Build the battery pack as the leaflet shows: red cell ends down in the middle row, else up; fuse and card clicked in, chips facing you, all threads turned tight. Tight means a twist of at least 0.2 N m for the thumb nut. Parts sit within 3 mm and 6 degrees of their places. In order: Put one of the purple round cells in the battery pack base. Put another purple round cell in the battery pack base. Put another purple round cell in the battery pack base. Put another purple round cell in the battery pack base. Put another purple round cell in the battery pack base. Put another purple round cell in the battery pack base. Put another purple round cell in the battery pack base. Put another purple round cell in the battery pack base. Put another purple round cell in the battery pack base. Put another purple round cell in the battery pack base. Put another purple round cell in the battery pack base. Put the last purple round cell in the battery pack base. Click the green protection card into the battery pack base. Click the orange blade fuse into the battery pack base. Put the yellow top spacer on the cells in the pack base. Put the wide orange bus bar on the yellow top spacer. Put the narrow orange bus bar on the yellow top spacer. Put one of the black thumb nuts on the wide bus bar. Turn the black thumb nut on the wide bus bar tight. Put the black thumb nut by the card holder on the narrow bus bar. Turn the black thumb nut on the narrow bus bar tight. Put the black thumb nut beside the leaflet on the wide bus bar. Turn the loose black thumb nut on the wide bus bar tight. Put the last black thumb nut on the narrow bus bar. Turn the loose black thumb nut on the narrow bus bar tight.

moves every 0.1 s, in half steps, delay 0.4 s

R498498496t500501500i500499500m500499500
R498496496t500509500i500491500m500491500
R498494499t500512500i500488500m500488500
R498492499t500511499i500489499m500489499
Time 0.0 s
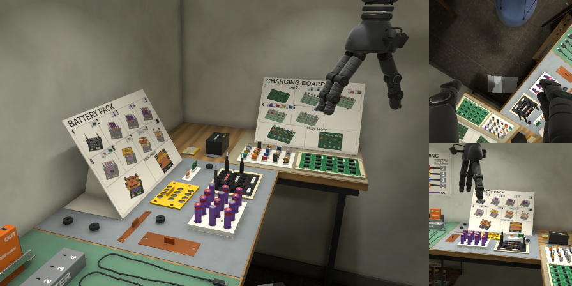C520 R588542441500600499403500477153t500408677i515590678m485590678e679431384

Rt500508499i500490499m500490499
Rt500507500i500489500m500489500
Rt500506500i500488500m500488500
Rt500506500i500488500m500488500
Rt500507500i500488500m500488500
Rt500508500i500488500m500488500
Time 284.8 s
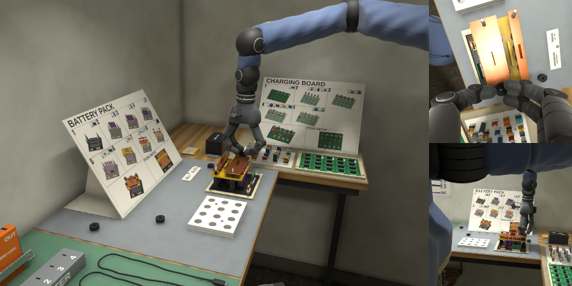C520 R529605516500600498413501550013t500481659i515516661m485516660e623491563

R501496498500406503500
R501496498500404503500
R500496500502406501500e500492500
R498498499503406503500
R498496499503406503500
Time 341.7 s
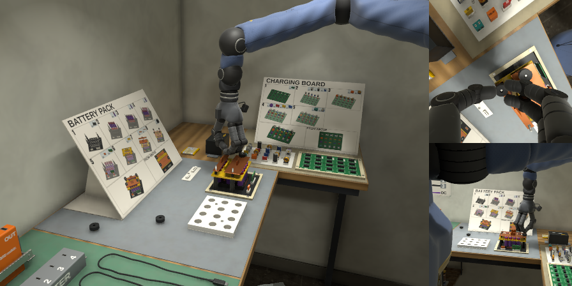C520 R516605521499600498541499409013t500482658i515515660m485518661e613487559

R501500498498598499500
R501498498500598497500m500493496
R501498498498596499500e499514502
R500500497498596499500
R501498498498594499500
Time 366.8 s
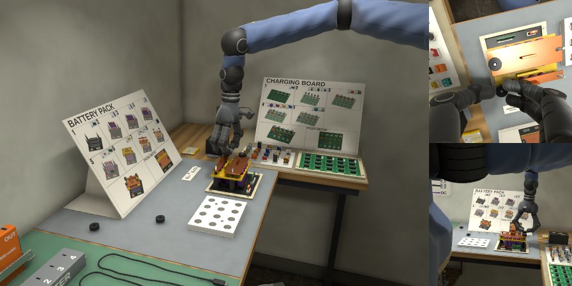C520 R516606520499600496443495418016t500479658i515514658m485522661e615490560

R500498497502486501500m500499499
R497498500502462501500
R497498500503448500500e488492495
R498498499504444501500
R500498497503458503500
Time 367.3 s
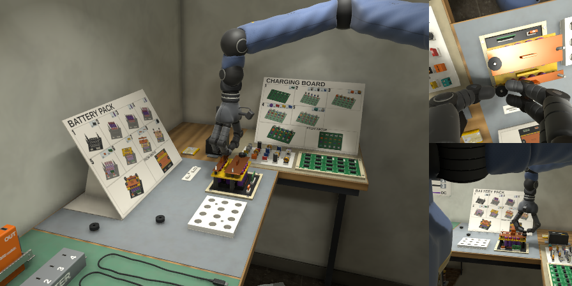C520 R516606520498600496447495416019t500479658i515519660m485521661e615488560

hold
R503498497500496500500
hold
Rt500501500i500499500m500499499
R501496498t500505500i500495500m500494499
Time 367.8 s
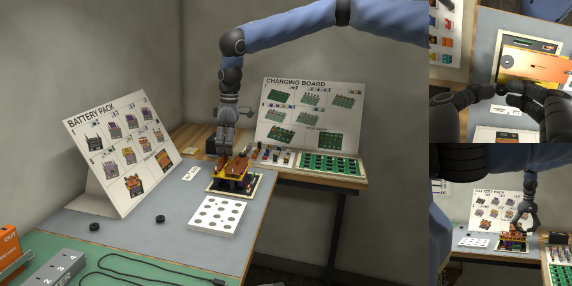C520 R515606521499600497482497402019t500479658i515519660m485521660e613487559

hold
Rt500499500i500499500m500495500
Ri500500499m500496500
Rm500495500
Rm500495500
Rm500495500
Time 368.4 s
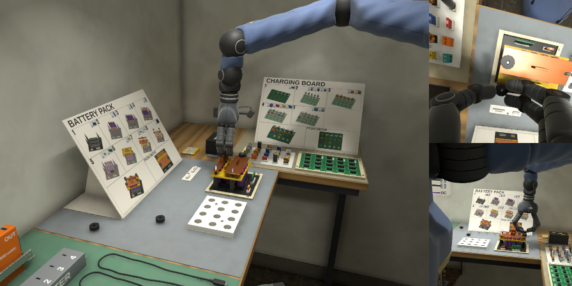C520 R515606521499600497482497402014t500481659i515518661m485516660e613487559

Rm500495499
Rm500494499
Rt500504499i500498499m500497498
Rt500509496i500494497m500493496
Rt500512494i500491496m500491494
hold
Rt500512494i500489495m500490494
Rm500489494
Rt500513493i500488495
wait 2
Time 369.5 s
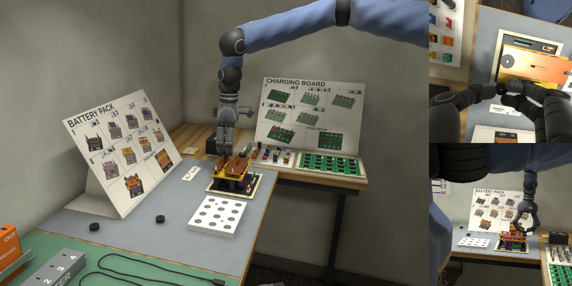C520 R515606521499600497482497402011t500481659i515518660m485511661e613487559

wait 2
R504498498500506500500
R504498498500514500500
R504500498500522500500
R504500498500532500500t500514492i500487494m500488493e500502500
R503500497500538497500
R504500495500538497500
R504500495500532500500
R505500497500522500500
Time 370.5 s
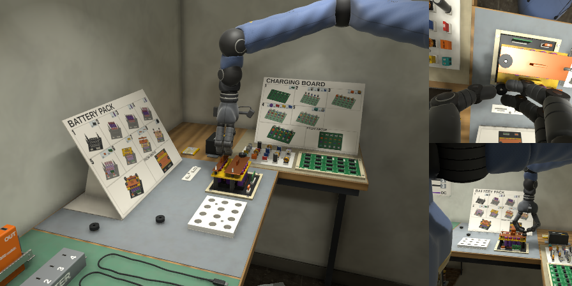C520 R515606521499600497471496404011t500481659i515518660m485511661e613487559

R504500495500516500500
R504500495500516500500
R504500495500516500500
R504500495500514500500
R504500495500514500500
